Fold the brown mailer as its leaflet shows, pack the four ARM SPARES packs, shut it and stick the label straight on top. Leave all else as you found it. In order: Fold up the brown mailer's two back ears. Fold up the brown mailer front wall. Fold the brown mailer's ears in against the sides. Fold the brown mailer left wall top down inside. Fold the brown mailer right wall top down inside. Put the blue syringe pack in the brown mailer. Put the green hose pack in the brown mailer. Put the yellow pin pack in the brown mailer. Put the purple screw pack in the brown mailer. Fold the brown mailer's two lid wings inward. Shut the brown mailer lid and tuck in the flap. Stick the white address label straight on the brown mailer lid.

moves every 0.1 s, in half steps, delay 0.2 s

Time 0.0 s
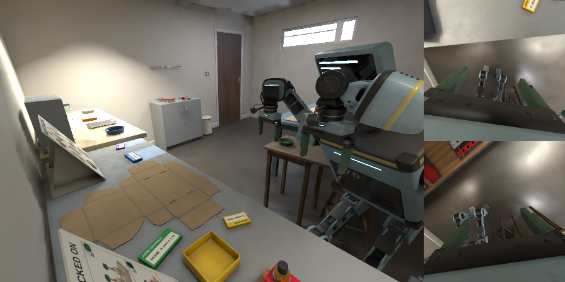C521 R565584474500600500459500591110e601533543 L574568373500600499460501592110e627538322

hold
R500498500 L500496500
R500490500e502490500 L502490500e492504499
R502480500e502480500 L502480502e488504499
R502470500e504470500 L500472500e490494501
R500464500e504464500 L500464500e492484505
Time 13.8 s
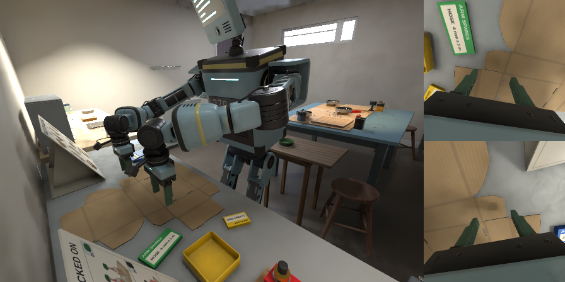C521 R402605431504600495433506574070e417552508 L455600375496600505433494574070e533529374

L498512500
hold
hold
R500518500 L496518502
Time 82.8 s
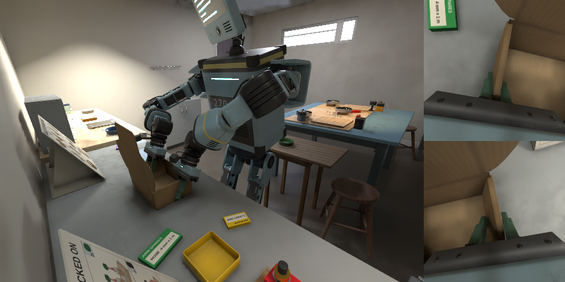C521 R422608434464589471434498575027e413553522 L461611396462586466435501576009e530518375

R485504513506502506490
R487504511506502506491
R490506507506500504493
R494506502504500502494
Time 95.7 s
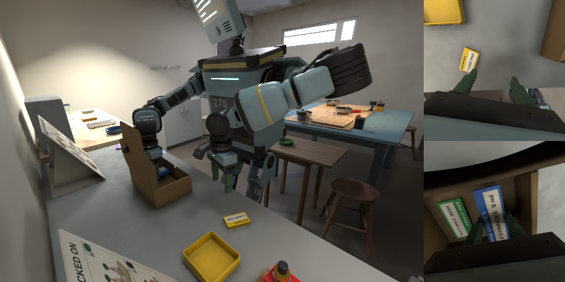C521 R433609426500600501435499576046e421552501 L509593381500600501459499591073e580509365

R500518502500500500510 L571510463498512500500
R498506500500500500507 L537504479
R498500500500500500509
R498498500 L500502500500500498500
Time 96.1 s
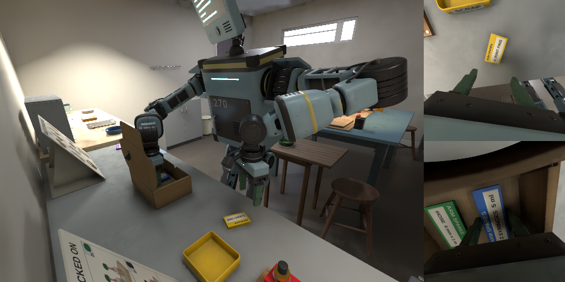C521 R433613426499600501434499575056e422554502 L525595372499600500467500594073e598513368

R500488500
R500454500 L500500500
R500422504
R502406522e473458514
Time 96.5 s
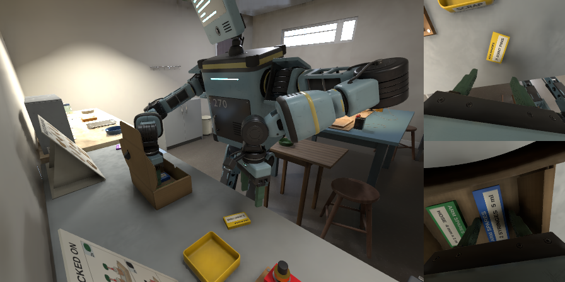C521 R433609426499600501434499575066e421552502 L525595372500600500467500594073e598513368

R497410546502498500500e466458533
R473432574502490498500
R447460594502478498500
R427490604502470498503
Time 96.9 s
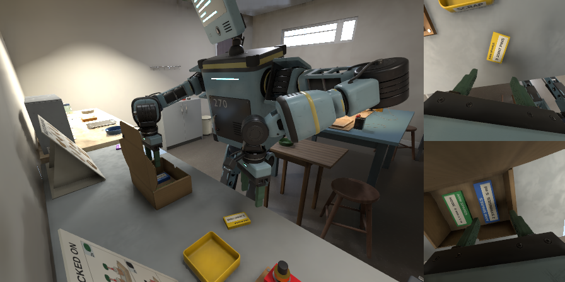C521 R431590435499600500432499573066e414544510 L525595372500600500467500594073e598513368

R415504604502466500500
R411508603502466500500
R411508601502464500500
R411508603502464500500e494474607
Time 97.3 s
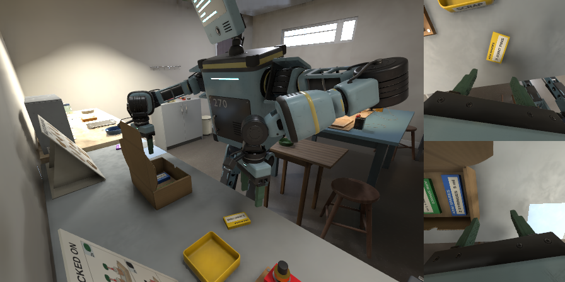C521 R413589458499600501416499554069e407541534 L525595372500600500467500594073e598513368

R413508601502464500503e499472598
R411506601502464500500
R411510603502464498500
R409506601500466500500
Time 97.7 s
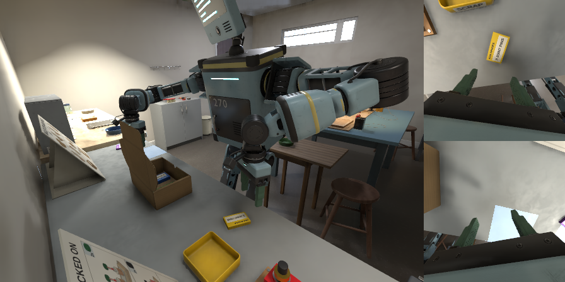C521 R394591481500600501404499529072e407536556 L525595372500600500467500594073e597513368

R411508601500464500503
R413508601502464500500
R411508601502464500500
R411508601502464500500
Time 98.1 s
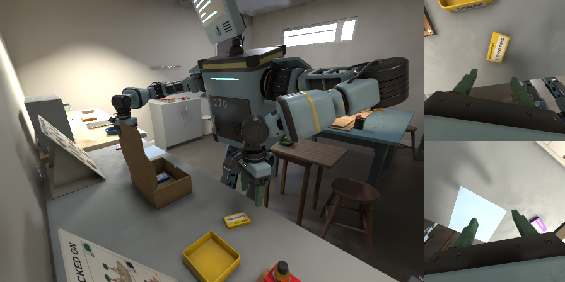C521 R375592504500600501400500503075e411532571 L525595372500600500467500594073e598513368

R411508601500464500503
R411506601500464502500e505488516
R413506599502466502500e500490502
R428504581502470500500
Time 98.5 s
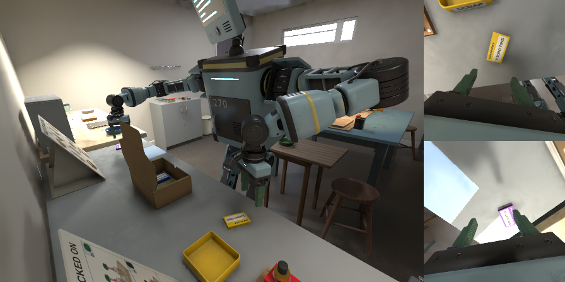C521 R355594527500600500403500475078e413530577 L525595372500600500467500594073e598513368

R446504560502478500500
R472502528500488502500
R492500507
R500500500
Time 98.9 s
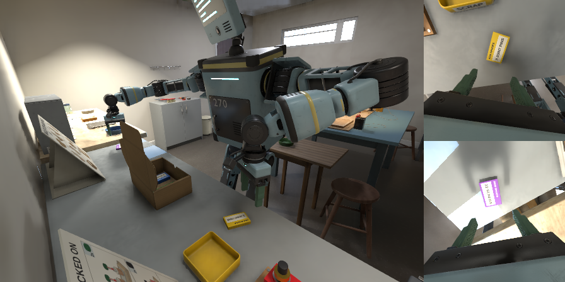C521 R344595540500600500408500460078e412530575 L525595372500600500467500594073e597513368

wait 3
R500500498
hold
R498500498
hold
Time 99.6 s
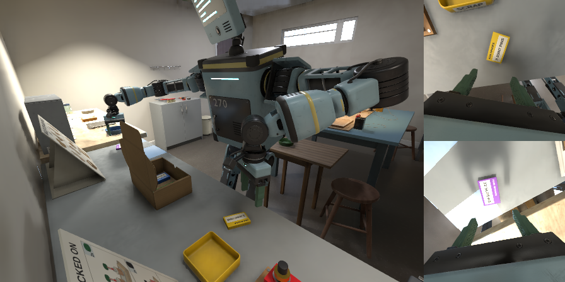C521 R344595540500600500409500460078e412530575 L525595372500600500467500594073e597513368

hold
R502504496 L496504498
R511520479500502500500 L479520491500502500500
R517542463500504500497 L461540483500504500496
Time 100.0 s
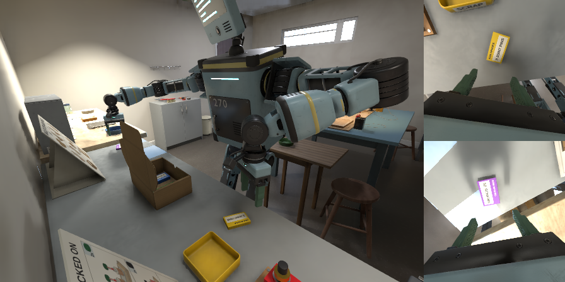C521 R344595540499600500408500460078e412530574 L525595372500600500467500594073e597513368

R519554455500504500500 L452552477500506500500
R517556457500504500500 L454554479500506500500
R514552471 L471552488
R507546487 L490546497
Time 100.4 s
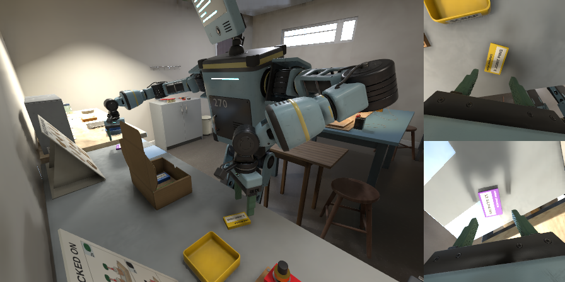C521 R347604532499600501407500462075e411535571 L516604369500600500470500595069e584516365

R502530498 L500530498
R500514500 L500514500
R500506500 L500506500
hold
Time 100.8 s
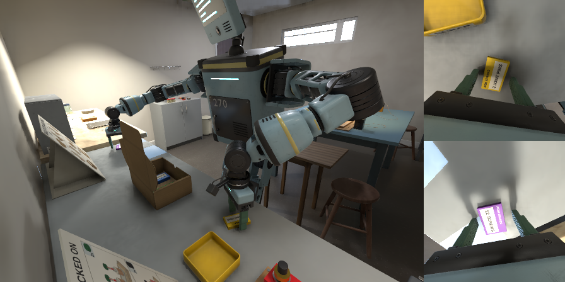C521 R348613529499600501407500463075e411538569 L514613368500600500471500596069e580519364

hold
R500498500500500500465 L500500500500500500465
hold
hold
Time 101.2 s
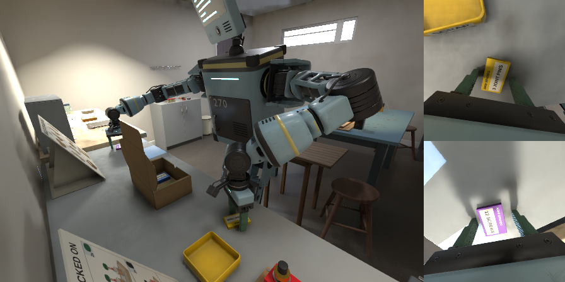C521 R348613529499600501407500463075e411538569 L514613368500600500471500596069e580519364

hold
hold
hold
R500496500 L500494500
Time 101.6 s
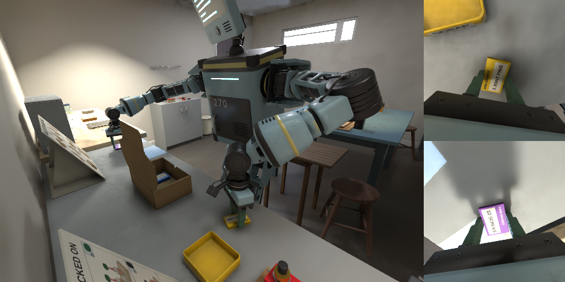C521 R348613529499600501407500463049e411538569 L514613368500600500471500596044e580519364

R500472500 L500470500e508482501
R500442500 L500442500e516470503
R500420502500502500500 L500420502e522466504
R500412500 L500412502e524468504
R498416500 L500416500e525472506
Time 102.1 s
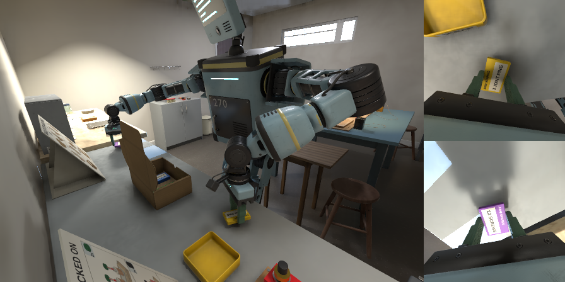C521 R348604529499600501407499463049e411534571 L514605368500600500471500596044e584514365

R500432498 L500434500e516478505
R500460498 L498462498
R502492500 L500492500
hold
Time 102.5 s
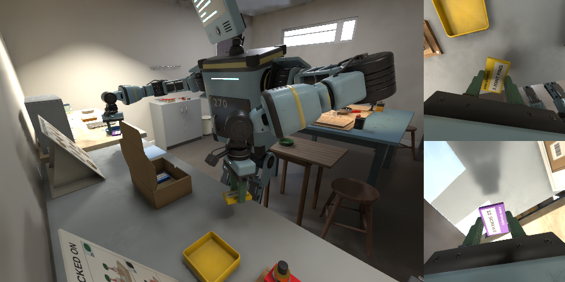C521 R348588529499600500407500464049e411529573 L514588368500600500471500596044e587509366

hold
hold
hold
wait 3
R519500483500510500500 L471500518500494500500
